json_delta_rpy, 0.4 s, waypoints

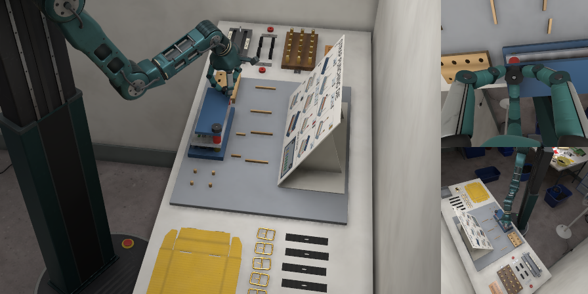R 206 459 127, 0 0 -100, -9 -100 0, 28, tips 0 -24 152, 20 11 152, -17 10 152. Base. Camera 1226 -784 1358, -47 56 -68, 77 63 -2

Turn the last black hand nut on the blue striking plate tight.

{"arm": {"position": {"x": 1.9, "y": -0.7, "z": -0.3}, "rotation": {"roll": 0.0, "pitch": 0.0, "yaw": 8.0}, "grip": 0.20, "thumb": {"thumb_x": 0.0, "thumb_y": -0.5, "thumb_z": 0.0}, "index": {"index_x": 0.7, "index_y": 0.9, "index_z": 0.0}, "middle": {"middle_x": -0.7, "middle_y": 0.8, "middle_z": 0.0}}}
